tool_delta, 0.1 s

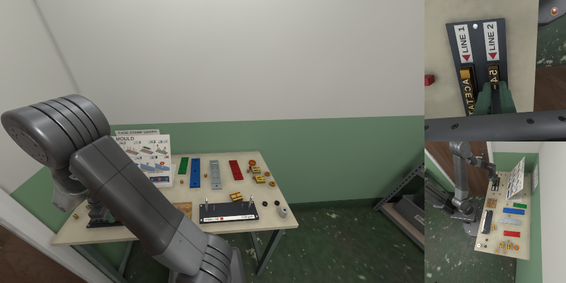R -433 645 359, 0 100 1, 8 1 -100, 12. Base. Camera 678, 0 56 83, 100 0 0

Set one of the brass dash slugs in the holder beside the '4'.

R500500500499500500516 B500500500
